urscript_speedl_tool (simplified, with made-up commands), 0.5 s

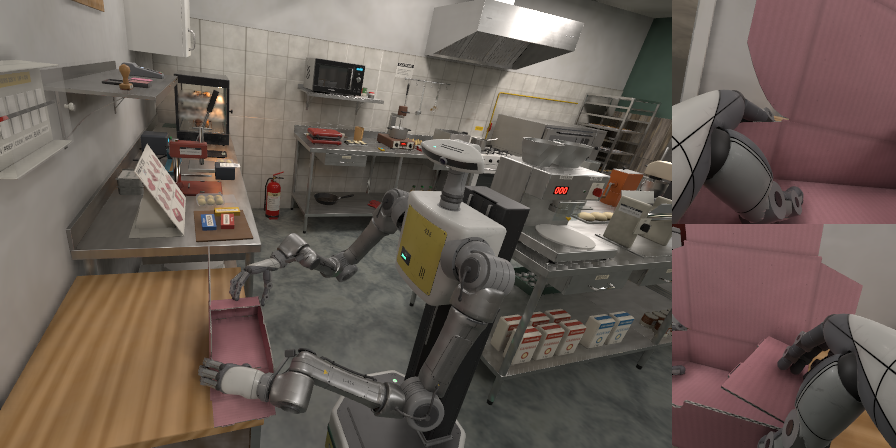R -184 704 933, -12 80 -59, -90 -34 -28, 73, tips 11 7 135, 25 94 136, 8 98 135, -11 94 131. L -213 760 707, -60 47 65, 80 42 43, 43, tips 15 -28 132, 25 -88 135, 7 -86 135, -11 -80 131. Base. Camera 785, 5 40 91, 99 -13 0

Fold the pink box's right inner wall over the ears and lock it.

right: speedl(in_tool([-0.002, 0.000, 0.001, 0.02, -0.01, -0.01]), a=5)
right: rq_move(75)
right: set_thumb([0.000, -0.009, -0.001])
right: set_index([0.000, 0.002, -0.001])
right: set_middle([0.000, 0.000, 0.000])
right: set_ring([0.000, -0.004, 0.000])
left: speedl(in_tool([0.000, 0.000, 0.000, 0.00, 0.00, 0.00]), a=5)
left: rq_move(117)
left: set_thumb([0.000, 0.000, 0.000])
left: set_index([0.000, 0.000, 0.000])
left: set_middle([0.000, 0.000, 0.000])
left: set_ring([0.000, 0.000, 0.000])
set_base([0.000, 0.000, 0.000])
